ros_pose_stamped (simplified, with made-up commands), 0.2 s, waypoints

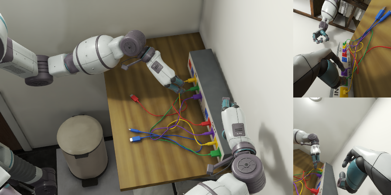R 776 -63 224, 16 67 -73, 9 72 68, 8, tips 24 38 133, 26 79 135, 9 55 93. L 697 189 87, 67 -1 -74, -25 94 -24, 5, tips 21 -38 153, 30 -77 154, 8 -50 80. Base. Camera 418 -640 1205, 10 58 -81, 98 -18 -1
right_pose: {position: {x: 0.7759, y: -0.0633, z: 0.2238}, orientation: {x: 0.072, y: 0.926, z: 0.365, w: 0.056}}
right_gripper: {position: 0.0082}
right_thumb: {thumb_x: 0.0243, thumb_y: 0.0382, thumb_z: 0.1331}
right_index: {index_x: 0.0262, index_y: 0.0789, index_z: 0.1353}
right_middle: {middle_x: 0.0088, middle_y: 0.0547, middle_z: 0.0926}
left_pose: {position: {x: 0.6972, y: 0.1892, z: 0.0867}, orientation: {x: -0.162, y: 0.918, z: -0.066, w: 0.355}}
left_gripper: {position: 0.0049}
left_thumb: {thumb_x: 0.0209, thumb_y: -0.0384, thumb_z: 0.1531}
left_index: {index_x: 0.0296, index_y: -0.0775, index_z: 0.1543}
left_middle: {middle_x: 0.0078, middle_y: -0.0499, middle_z: 0.0804}
base: {forward: 0.0000, left: 0.0000, turn_left: 0.000}

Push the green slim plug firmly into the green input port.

right_pose: {position: {x: 0.7760, y: -0.0631, z: 0.2239}, orientation: {x: 0.072, y: 0.926, z: 0.365, w: 0.056}}
right_gripper: {position: 0.0086}
right_thumb: {thumb_x: 0.0244, thumb_y: 0.0378, thumb_z: 0.1326}
right_index: {index_x: 0.0260, index_y: 0.0795, index_z: 0.1353}
right_middle: {middle_x: 0.0088, middle_y: 0.0548, middle_z: 0.0926}
left_gripper: {position: 0.0036}
left_thumb: {thumb_x: 0.0216, thumb_y: -0.0398, thumb_z: 0.1532}
left_index: {index_x: 0.0295, index_y: -0.0777, index_z: 0.1543}
left_middle: {middle_x: 0.0079, middle_y: -0.0498, middle_z: 0.0802}
